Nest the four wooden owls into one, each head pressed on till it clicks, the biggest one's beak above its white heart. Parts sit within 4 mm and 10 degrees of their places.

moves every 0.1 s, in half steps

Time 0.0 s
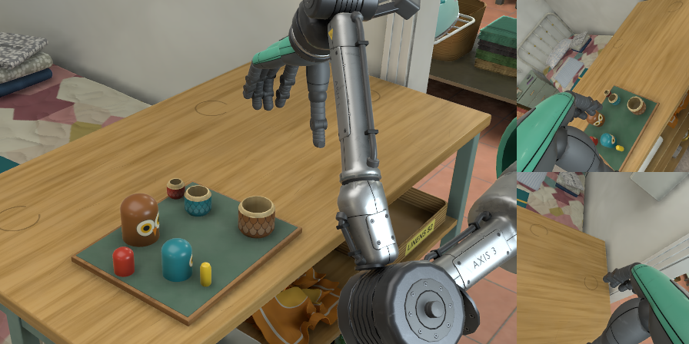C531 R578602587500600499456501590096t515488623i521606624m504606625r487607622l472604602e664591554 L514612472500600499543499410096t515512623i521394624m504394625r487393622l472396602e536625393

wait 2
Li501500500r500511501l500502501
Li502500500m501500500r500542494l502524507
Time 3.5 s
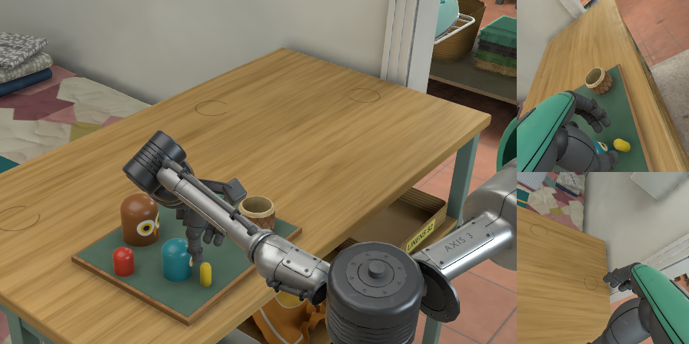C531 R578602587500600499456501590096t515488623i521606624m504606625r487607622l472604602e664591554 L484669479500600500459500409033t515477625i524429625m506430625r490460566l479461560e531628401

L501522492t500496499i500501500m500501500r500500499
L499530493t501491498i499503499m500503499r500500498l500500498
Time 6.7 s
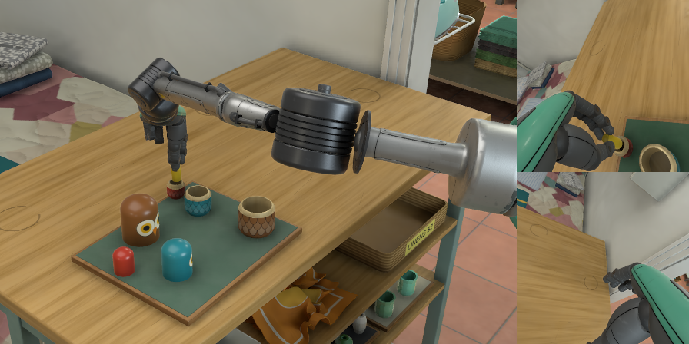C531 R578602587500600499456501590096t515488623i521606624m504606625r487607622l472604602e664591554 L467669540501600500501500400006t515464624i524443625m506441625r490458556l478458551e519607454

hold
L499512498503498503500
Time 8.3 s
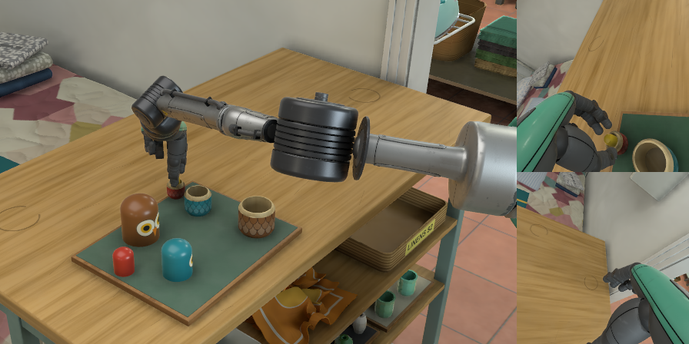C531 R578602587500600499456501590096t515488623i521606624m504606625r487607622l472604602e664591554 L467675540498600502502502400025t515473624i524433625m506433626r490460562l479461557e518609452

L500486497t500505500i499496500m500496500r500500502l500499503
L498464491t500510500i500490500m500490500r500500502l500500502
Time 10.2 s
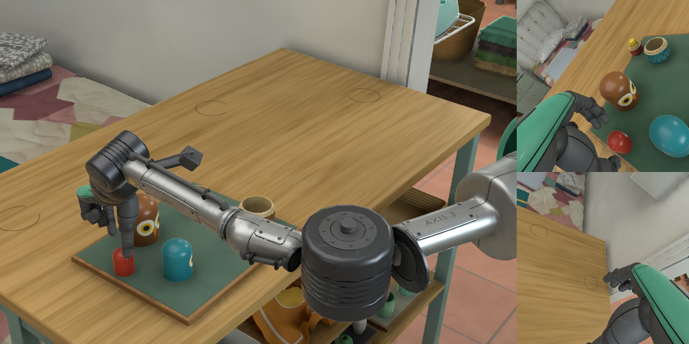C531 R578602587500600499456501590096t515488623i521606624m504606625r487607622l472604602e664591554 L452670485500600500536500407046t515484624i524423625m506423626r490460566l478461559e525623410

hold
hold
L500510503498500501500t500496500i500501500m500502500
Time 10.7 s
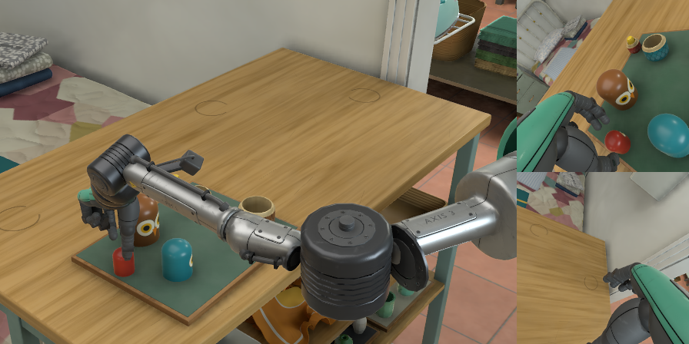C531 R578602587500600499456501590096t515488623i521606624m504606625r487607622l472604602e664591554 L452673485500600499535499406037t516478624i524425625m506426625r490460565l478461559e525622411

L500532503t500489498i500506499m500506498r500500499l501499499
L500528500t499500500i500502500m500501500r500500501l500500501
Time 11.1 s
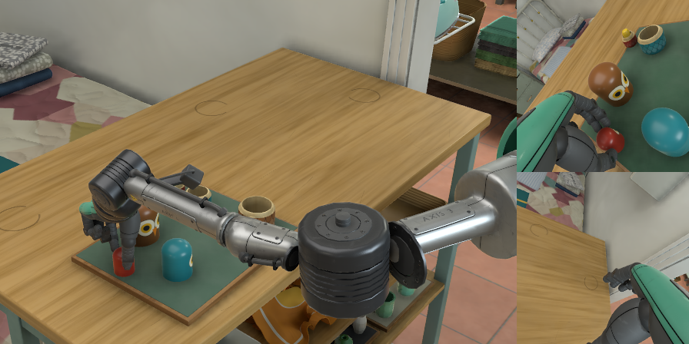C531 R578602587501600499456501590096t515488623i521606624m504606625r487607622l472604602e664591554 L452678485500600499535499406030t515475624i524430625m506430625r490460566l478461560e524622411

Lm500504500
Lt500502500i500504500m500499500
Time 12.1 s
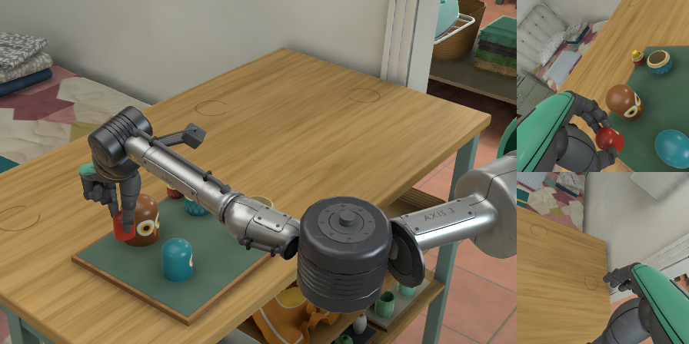C531 R578602587500600499456501590096t515488623i521606624m504606625r487607622l472604602e664591554 L453661489500600500535500406024t515472624i524433625m506433625r490460561l480461555e524621412

L524444584t503472489i498514495m500514494r500500497l500500498
L527474600t503471489i497515495l500500498
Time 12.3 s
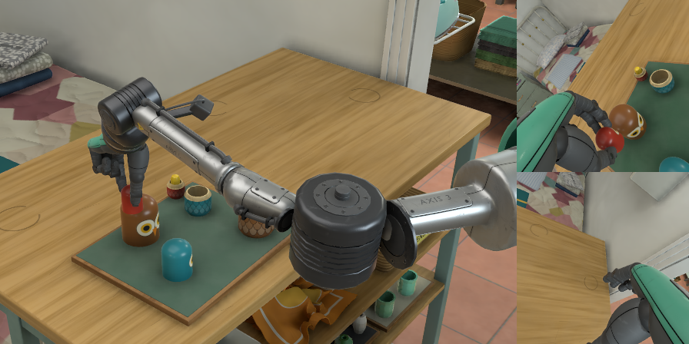C531 R578602587500600499456501590096t515488623i521606624m504606625r487607622l472604602e664591554 L456656498500600499535499406024t515472624i524433625m506433625r491460559l479461554e522616415

L529496606m500515494r500499497l500499498
L529504609t503468487i497516495m500516493
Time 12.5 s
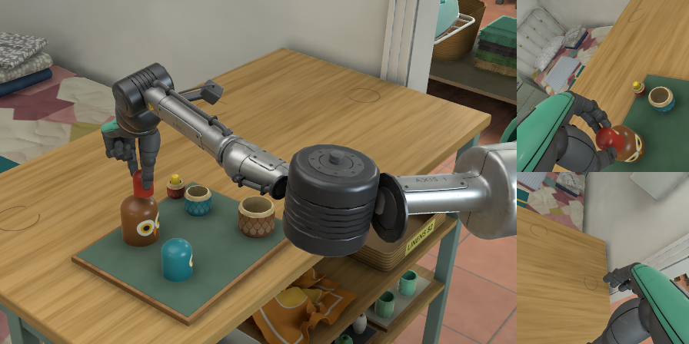C531 R578602587501600499456501590096t515488623i521606624m504606625r487607622l472604602e664591554 L458656506500600499535499407024t515472624i524433625m506433625r491460558l479461553e520610421

L529506609t504465484i498518494m500517492l500499499
L529508609t504464484i498519494m499518492r499499499l500499499e490464579
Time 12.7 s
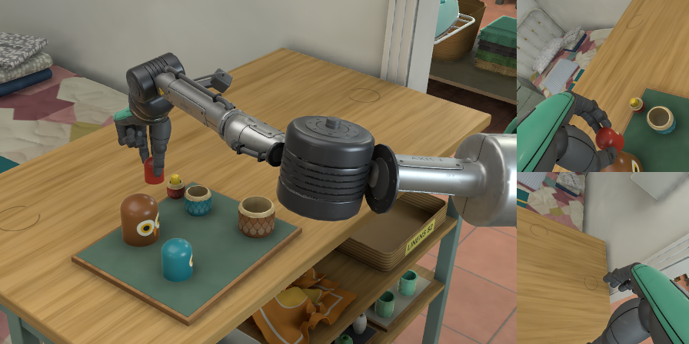C531 R578602587501600500456501590096t515488623i521606624m504606625r487607622l472604602e664591554 L462657520500600499535499407023t515471624i524433625m506433625r491459557l479460552e519605428

L529516606m499518492
L527530600r499499499l500499499
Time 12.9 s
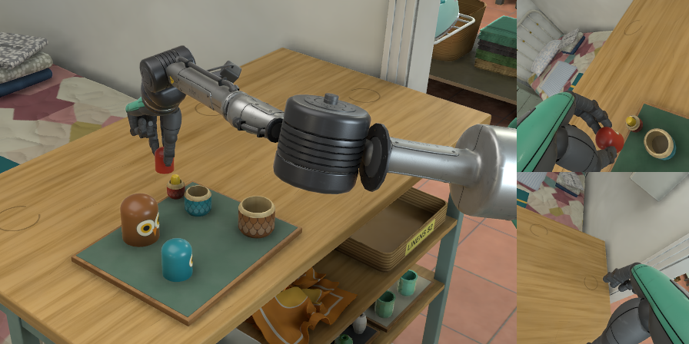C531 R578602587501600499456501590096t515488623i521606624m504606625r487607622l472604602e664591554 L465659530500600499535499407023t515471624i525433625m505433625r490459557l478459552e519602437

L521542579
L513548547
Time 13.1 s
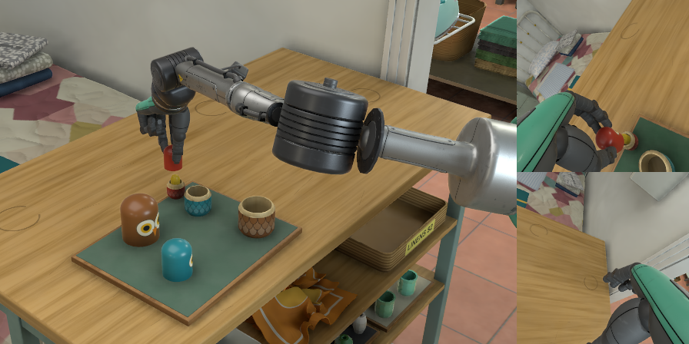C531 R578602588500600499456501590096t515488623i521606624m504606625r487607622l472604602e664591554 L467663538500600498535499406023t515471624i525433625m506433625r490458556l478459551e519601444

L505538519502498499500r500498499
L501518504
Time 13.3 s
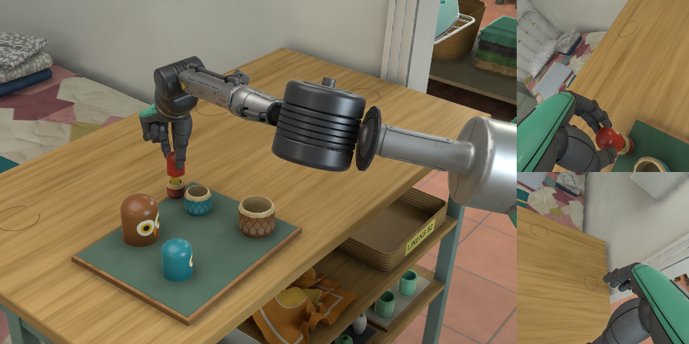C531 R578602587501600499456501590096t515488623i521606624m504606625r487607622l472604602e664591554 L467667539500600499536499407023t515471624i525433625m506433625r490457556l478459551e519602447

hold
L499498498501500502500
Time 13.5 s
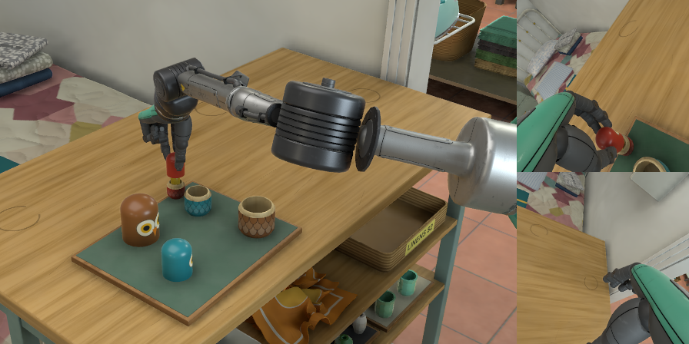C531 R578602587501600499456501590096t515488623i521606624m504606625r487607622l472604602e664591554 L467667539500600499536499407023t515471624i525433625m506433625r490457556l478459551e519602447

hold
hold
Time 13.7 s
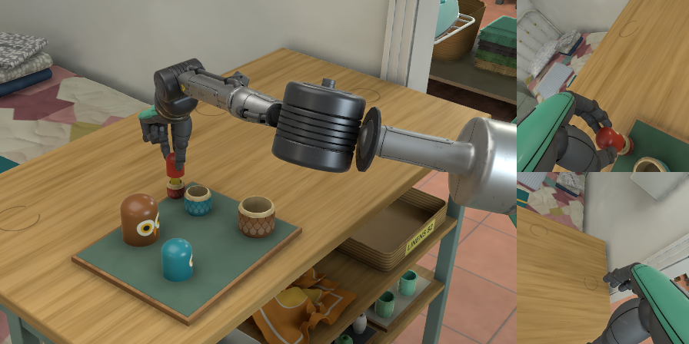C531 R578602587500600499456501590096t515488623i521606624m504606625r487607622l472604602e664591554 L467667539500600499536499407023t515471624i525433625m506433625r490457556l478459551e519602447

L500514500
L500526500503502500500
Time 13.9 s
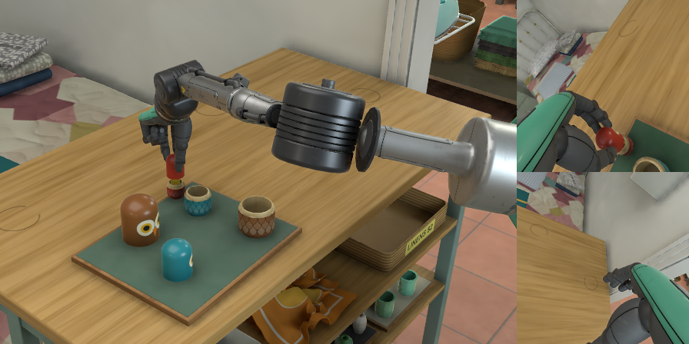C531 R578602587500600499456501590096t515488623i521606624m504606625r487607622l472604602e664591554 L467669539500600499536499407023t515471624i525433625m506433625r490457556l478459551e519602447

L500532500e501504507
L500528500
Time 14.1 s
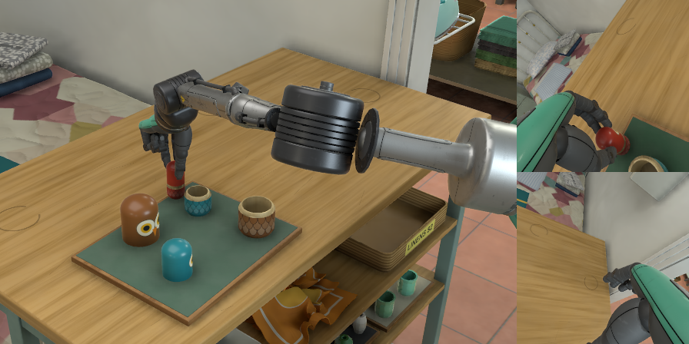C531 R578602587501600499456501590096t515488623i521606624m504606625r487607622l472604602e664591554 L467672540500600501535501406023t515471624i525433625m506433625r490457556l478459551e519603448

L500524500
L502530499
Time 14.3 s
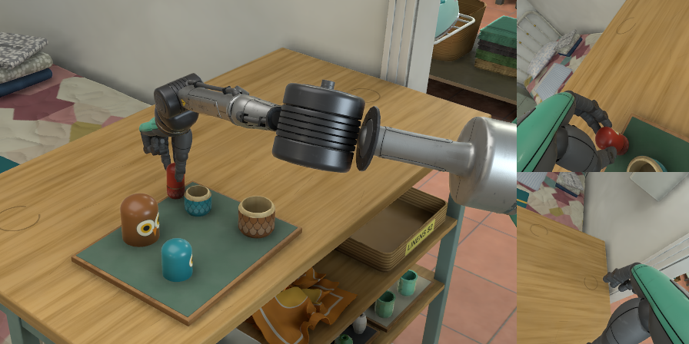C531 R578602587500600499456501590096t515488623i521606624m504606625r487607622l472604602e664591554 L467673540500600501535501406023t515471624i525434625m506433624r490457556l478459551e519603448

L502534499
L500536497497500500500
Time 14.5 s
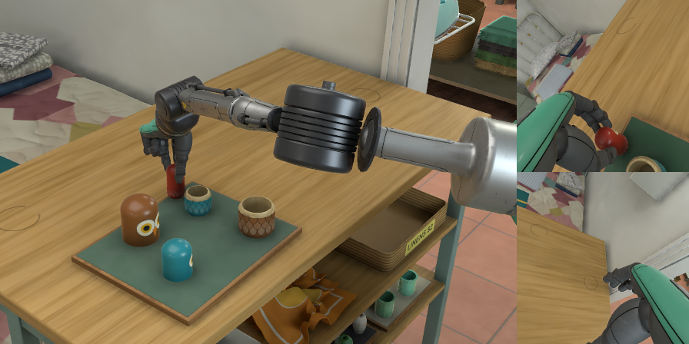C531 R579602587500600500456500590096t515488623i521606624m504606625r487607622l472604602e664591554 L467674540499600502536502407023t515471624i524434625m506433624r490457556l478459551e519604448

L500538497
L500534497e498500507
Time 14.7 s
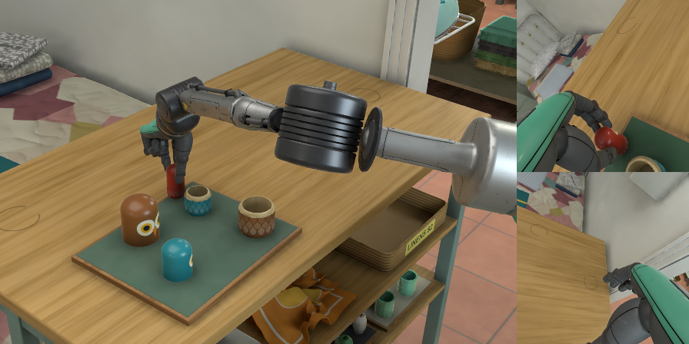C531 R579602587500600500456500590096t515488623i521606624m504606625r487607622l472604602e664591554 L467674540499600502536502407023t515472624i524434625m506433624r490457556l478459551e519604449

L500520497e502494506
L500502497e502490499
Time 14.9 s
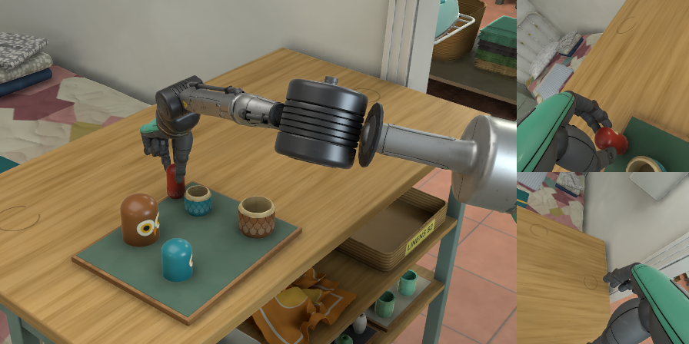C531 R579602587500600500456501590096t515488623i521606624m504606625r487607622l472604602e664591554 L467673540499600501536502407023t515472624i524434625m506433624r490457556l478459551e519603449

L500492497e502490496
L502484499
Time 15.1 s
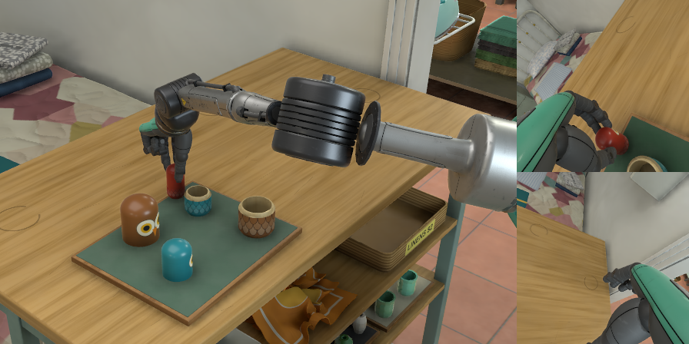C531 R578602588501600499456501590096t515488623i521606624m504606625r487607622l472604602e664591554 L467673540500600500535500406023t515472624i525434625m506433624r490457556l478459551e519602449

L502484499
hold
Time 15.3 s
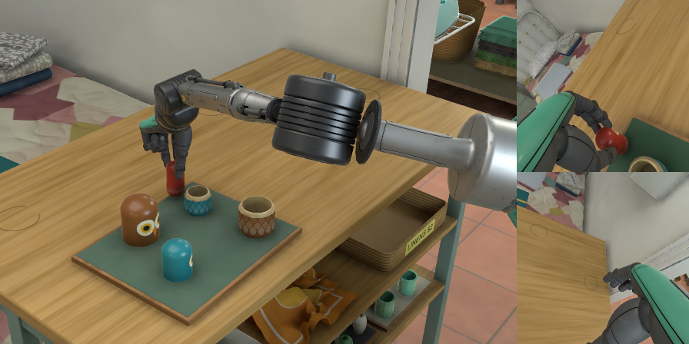C531 R578602587501600499456501590096t515488623i521606624m504606625r487607622l472604602e664591554 L467671539500600500535500406023t515472624i525434625m506433624r490457556l478459551e519601449

hold
hold
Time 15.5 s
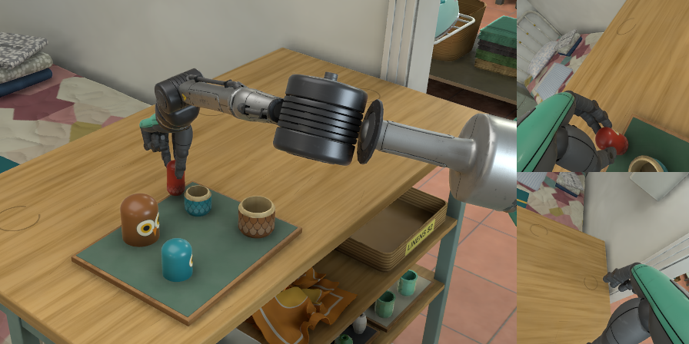C531 R578602587500600499456501590096t515488623i521606624m504606625r487607622l472604602e664591554 L467671539500600500535500406023t515472624i525434625m506433624r490457556l478459551e519601449

hold
L500482500
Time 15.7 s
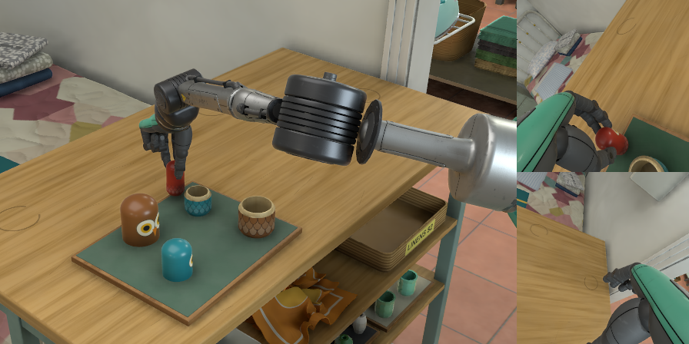C531 R578602587501600499456501590096t515488623i521606624m504606625r487607622l472604602e664591554 L467671539500600500535500406023t515472624i525434625m506433624r490457556l478459551e519601448

L503460497
L512438490
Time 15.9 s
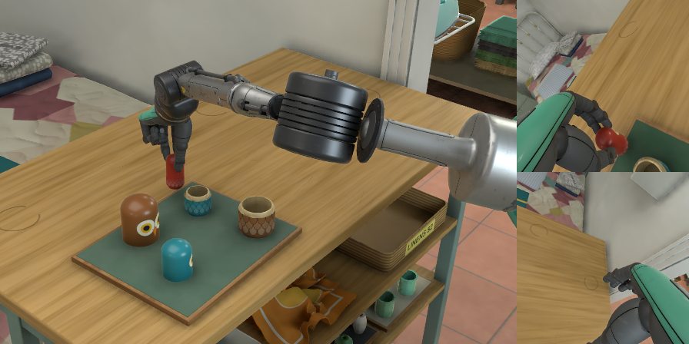C531 R578602587501600499456501590096t515488623i521606624m504606625r487607622l472604602e664591554 L467666539499600500535500407023t515472624i525434625m506433624r490457556l478459551e519600448

L526434475
L541452458
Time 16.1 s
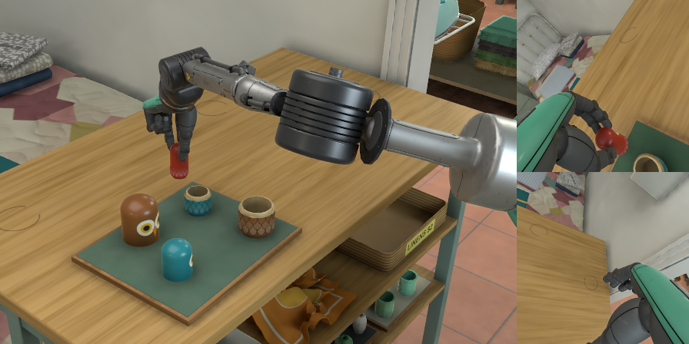C531 R578602587500600499456501590096t515488623i521606624m504606625r487607622l472604602e664591554 L470660536499600501536501407023t515472624i525434625m506433624r490457556l478459551e520597443

L552480446499500498500
L544508456
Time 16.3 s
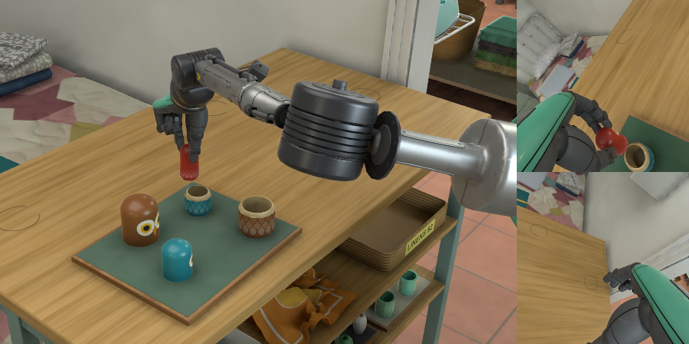C531 R578602587500600499456501590096t515488623i521606624m504606625r487607622l472604602e664591554 L476659531500600500536500407023t515472624i525434625m506433624r490457556l478459551e520597435

L528520474
L512520490
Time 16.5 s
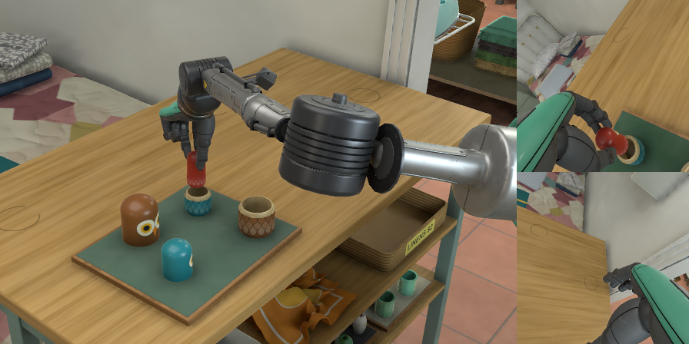C531 R578602587500600499456501590096t515488623i521606624m504606625r487607622l472604602e664591554 L478661528500600500536500407023t515472624i525434625m506433624r490457556l478459551e520599430

hold
hold
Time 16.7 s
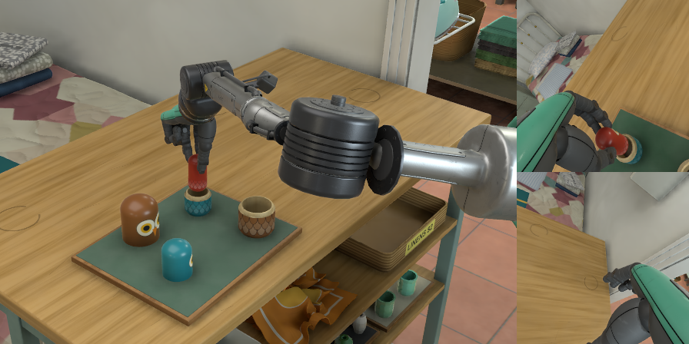C531 R578602587501600499456501590096t515488623i521606624m504606625r487607622l472604602e664591554 L478662528500600500536500407023t515472624i525434625m506433624r490457556l478459551e520599430

hold
hold
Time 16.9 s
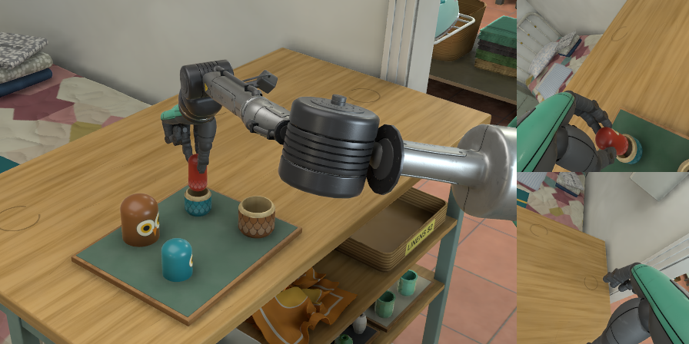C531 R578602587500600499456501590096t515488623i521606624m504606625r487607622l472604602e664591554 L478662528500600500536500407023t515472624i525434625m506433624r490457556l478459551e520599430

hold
hold
L500512497502500499500
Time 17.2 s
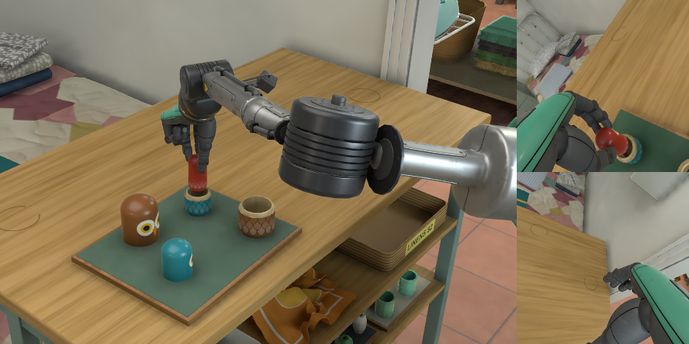C531 R578602587500600499456501590096t515488623i521606624m504606625r487607622l472604602e664591554 L478662528500600500536500407023t515472624i525434625m506433624r490457556l478459551e520599430

L499524496502500496500
L499534496
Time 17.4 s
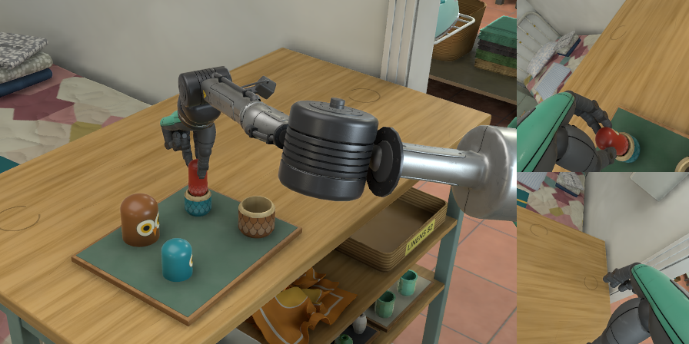C531 R578602587500600499456501590096t515488623i521606624m504606625r487607622l472604602e664591554 L478665528502600500536500407023t515472624i525434625m506433624r490457556l478459551e520600430

L499534498502498499500
L500532500
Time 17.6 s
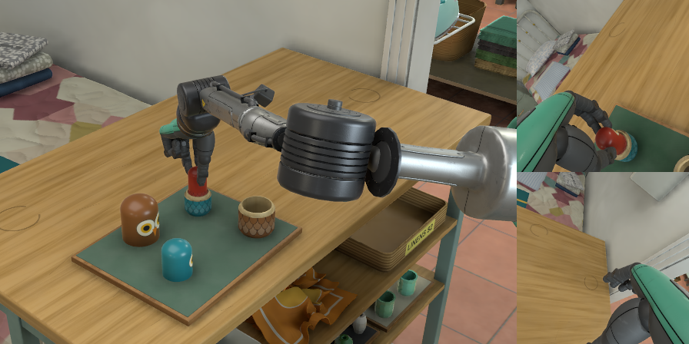C531 R578602587501600499456501590096t515488623i521606624m504606625r487607622l472604602e664591554 L478668528502600501536500407023t515472624i525434625m506433624r490457556l478459551e520601430

L502528499t503472489i497513496m500514495
L502518499t501490498i499505499m500505499
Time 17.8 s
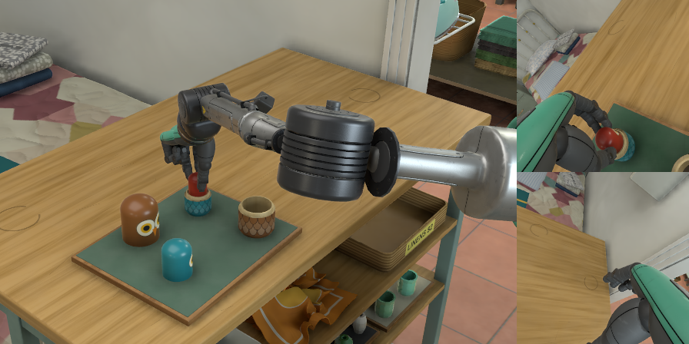C531 R578602587500600499456501590096t515488623i521606624m504606625r487607622l472604602e664591554 L478671528502600501536500407024t515472624i524433625m506433625r490457556l478459551e519601431

L500510497t500501500i500499500m500499500
L500502500t500501500
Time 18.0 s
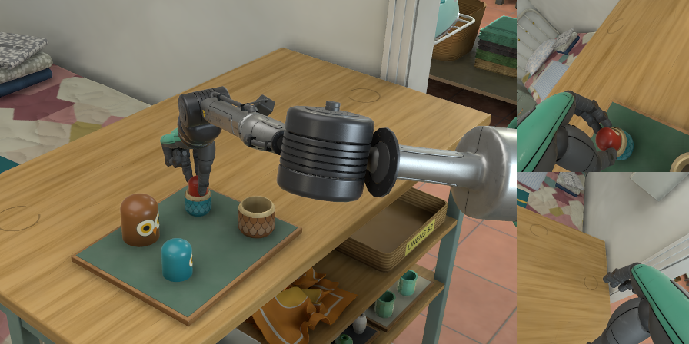C531 R578602587500600499456501590096t515488623i521606624m504606625r487607622l472604602e664591554 L478672528502600501536500407027t515474624i524432625m506432625r490457556l478459551e519602431

Lt500501500i500498500m500498500
Lt500501500i500498500m500498500
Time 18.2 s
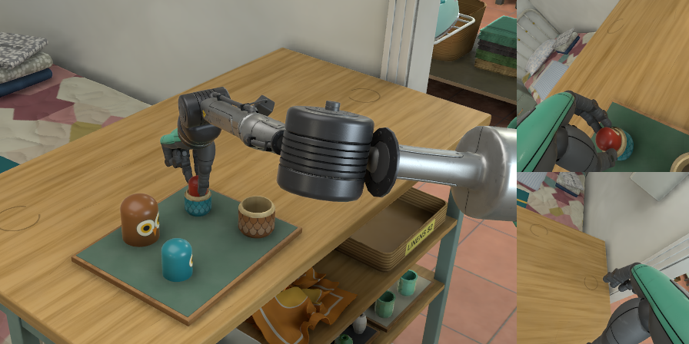C531 R578602587500600499456501590096t515488623i521606624m504606625r487607622l472604602e664591554 L478672528502600501536500407029t515475624i524431625m506431625r490457556l478459551e519602431

Lt500506500i500494500m500494500r500501501l500501501
Lt500507500i500494500m500493500r500501502l501502503
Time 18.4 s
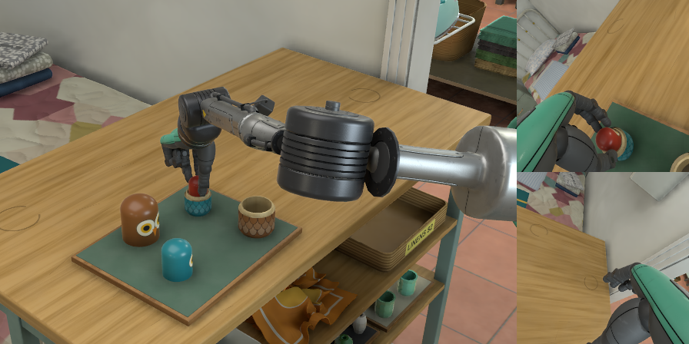C531 R578602587500600499456501590096t515488623i521606624m504606625r487607622l472604602e664591554 L478672528502600501536500407035t514477624i524428625m506427625r490457556l478459551e519602431

Li499496500m500496500r500502506l501502505
Lt501502500m501500500r500501504
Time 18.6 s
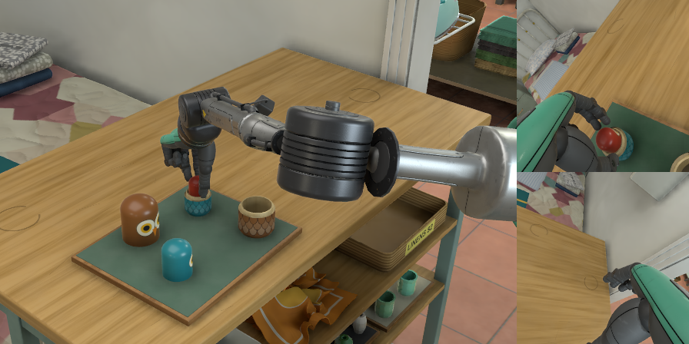C531 R578602587500600499456501590096t515488623i521606624m504606625r487607622l472604602e664591554 L478672528502600501536500407041t514481624i524426625m506424625r490459560l479461555e519602431

L499488498t501505500i500496500m500497500r500501507
L499468496t500510500i500490500m500491500r500501505l500500502
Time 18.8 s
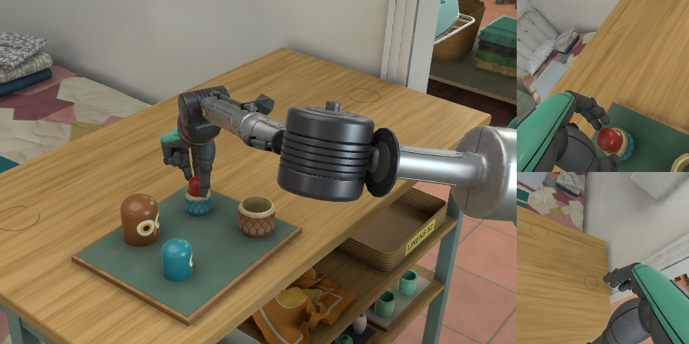C531 R578602587501600499456501590096t515488623i521606624m504606625r487607622l472604602e664591554 L478671528502600501536500407045t515483624i524423625m506423625r490459563l479461556e519602431

L498448478
L496438449t500506500m500494500r500500502l500500502
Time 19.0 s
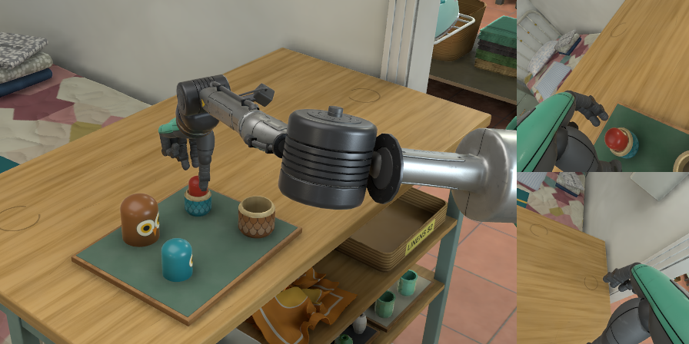C531 R578602588500600499456501590096t515488623i521606624m504606625r487607622l472604602e664591554 L477665525502600501536500407058t515490624i524417625m506417625r490460565l478461557e520602428

L493450420i500498500
L490474401498502501500l501500502
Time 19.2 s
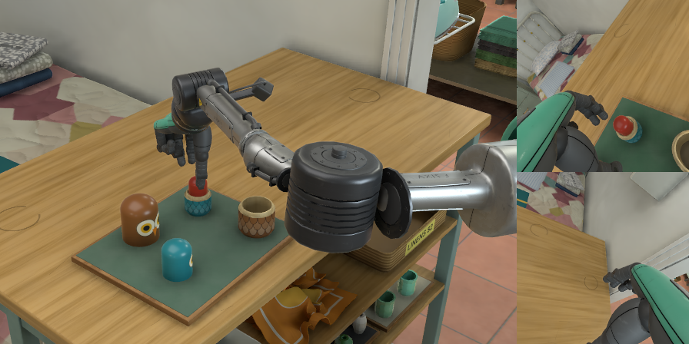C531 R578602587500600499456501590096t515488623i521606624m504606625r487607622l472604602e664591554 L476660517501600502537501407060t515491624i524416625m506416625r490460566l478461558e521609420

L490496394
L490506391496500501500
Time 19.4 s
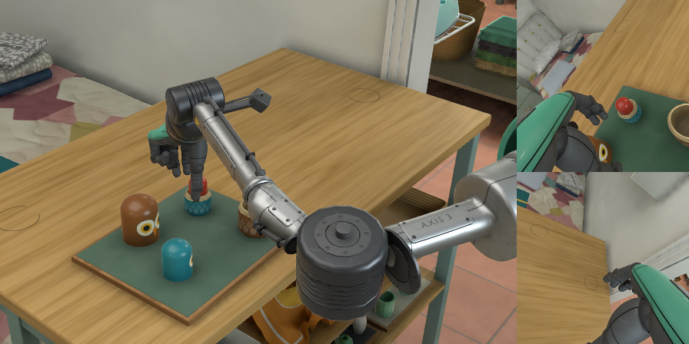C531 R578602587500600499456501590096t515488623i521606624m504606625r487607622l472604602e664591554 L475660509501600502536501407061t515491624i524416625m506415625r490460566l479461559e524625413

L489510390
L489516390496500501500
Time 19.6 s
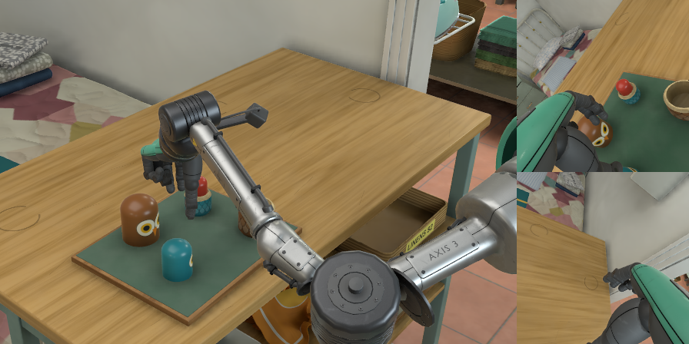C531 R578602587501600499456501590096t515488623i521606624m504606625r487607622l472604602e664591554 L474661496500600501536501407061t515491624i524416625m506415625r490460566l479461559e528637410

L491522406
L495532434496500501500
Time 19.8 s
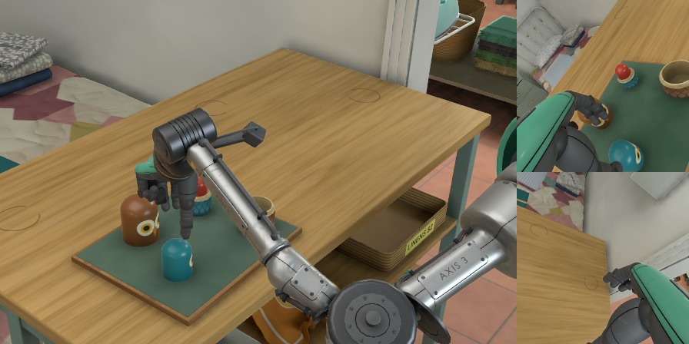C531 R578602587500600499456501590096t515488623i521606624m504606625r487607622l472604602e664591554 L473663487500600501536501407061t515491624i524416625m506415625r490460566l479461559e533644407

L497530466
L497516487
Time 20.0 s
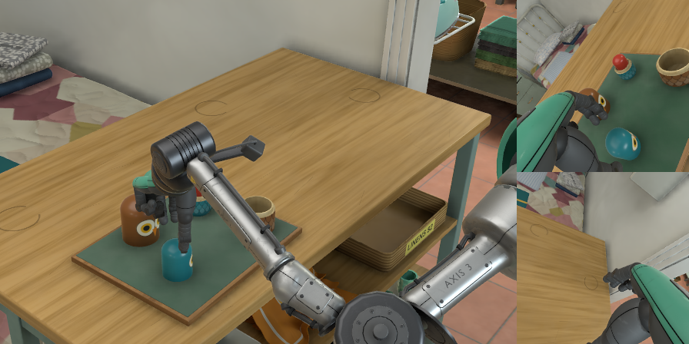C531 R578602587500600499456501590096t515488623i521606624m504606625r487607622l472604602e664591554 L473666484500600500536500407061t515491624i524416625m506415625r490460566l479461559e535646406

hold
L500500500500500500500
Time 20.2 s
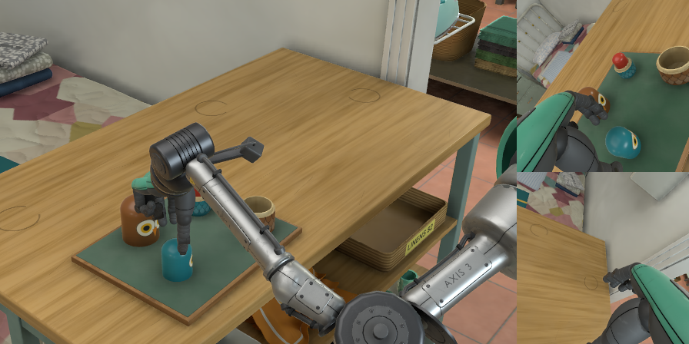C531 R578602587500600499456501590096t515488623i521606624m504606625r487607622l472604602e664591554 L472666484500600499536499407061t515491624i524416625m506415625r490460566l479461559e535646406

hold
Lt500499500
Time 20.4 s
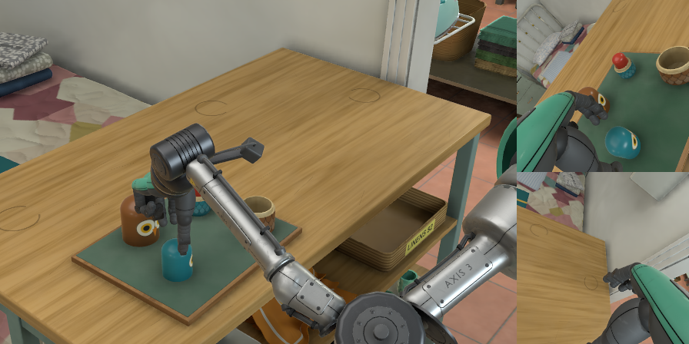C531 R578602587500600499456501590096t515488623i521606624m504606625r487607622l472604602e664591554 L472666484500600499536500407061t515491624i524416625m506415625r490460566l479461559e535646406

L503512503t500494500i500503500m500503500r500500499
L504524505t500497500i500502500m500502500r500501500
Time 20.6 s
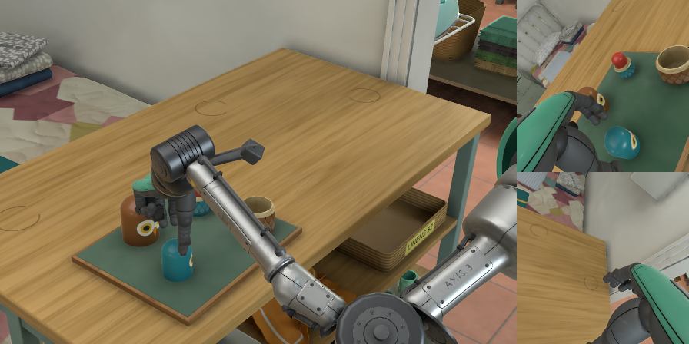C531 R578602587500600499456501590096t515488623i521606624m504606625r487607622l472604602e664591554 L473668485500600499536499407056t515488624i524417625m506417625r490460566l479461559e535647406

L503536503t500494500i500503500m500503500r500500499
L501536502t501483498i499509500m500509499r500500497l500500498
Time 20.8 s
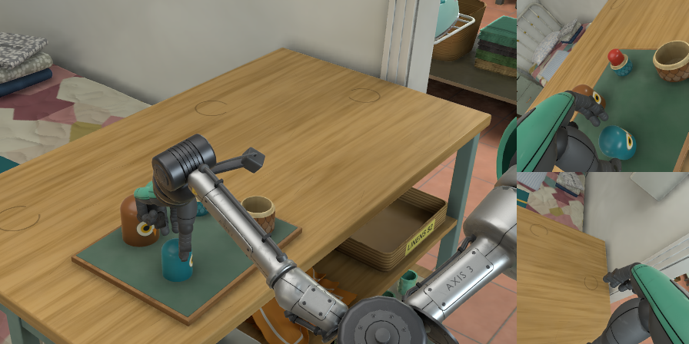C531 R578602587500600499456501590096t515488623i521606624m504606625r487607622l472604602e664591554 L473672485500600499536499407052t515486624i524418625m506418625r490460566l479461559e536648405

L500532500t500496500i500505500m500505500r500499500l500500501
L502524499t500497500i500505500m500505500r500500501l500500501
